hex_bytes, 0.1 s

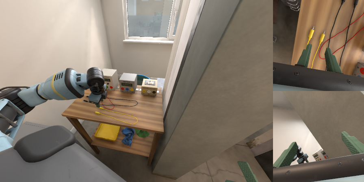R 254 302 41, -17 -47 87, 83 41 38, 110. L -226 408 390, -21 96 19, 17 -16 97, 34. Base. Head 28 39. Camera 504, 0 63 78, 100 0 0

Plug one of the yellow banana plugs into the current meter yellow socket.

8008008008008008000008247D285B83F85E863B03800800800800800
